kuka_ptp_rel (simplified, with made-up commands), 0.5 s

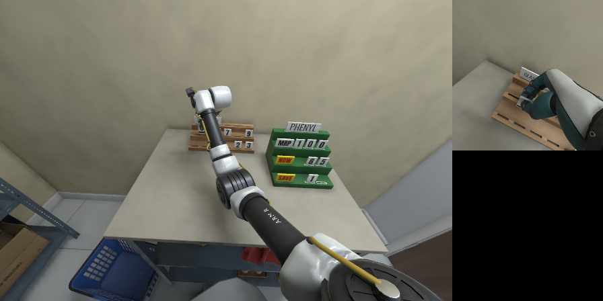R joints 64 4 70 4 -86 30, 723 -253 127, 16 31 -94, 91 -42 1, 0, tips 15 39 124, 23 54 125, 7 53 125, -10 41 58, -21 40 53. Torso joints 266. Base. Head -28 35. Camera 122 -44 513, 66 -38 -65, -47 -88 5

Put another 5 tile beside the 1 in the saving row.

PTP_REL {A1 -12.79, A2 19.62, A3 31.80, A4 29.54, A5 -15.58, A6 0.71}
GRIP(0.5)
SET_ring({ring_x -0.3, ring_y 1.5, ring_z -2.2})
SET_little({little_x -0.4, little_y 1.0, little_z -1.7})
